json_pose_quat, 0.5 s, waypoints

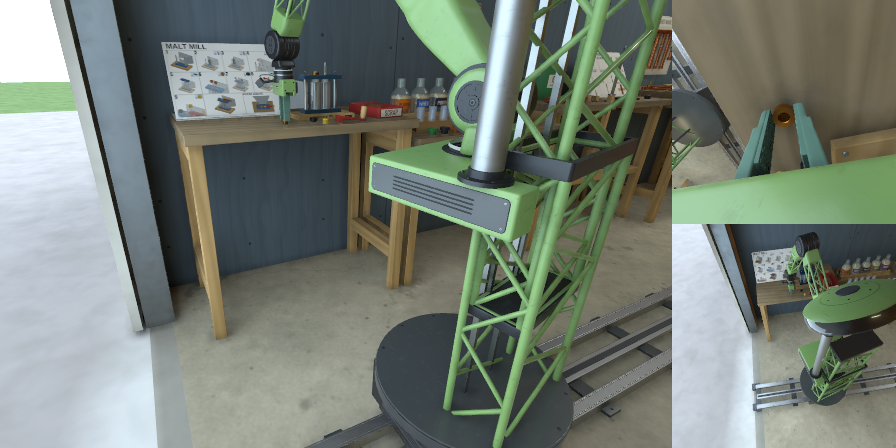R 805 28 812, 1 0 -100, 97 -23 1, 26. Base. Camera -367 773 1018, 70 -59 -40, -64 -77 1
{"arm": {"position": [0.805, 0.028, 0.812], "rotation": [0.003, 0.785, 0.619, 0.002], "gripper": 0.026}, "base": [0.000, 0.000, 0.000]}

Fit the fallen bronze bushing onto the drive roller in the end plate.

{"arm": {"position": [0.812, 0.005, 0.990], "rotation": [0.003, 0.785, 0.619, 0.001], "gripper": 0.000}}
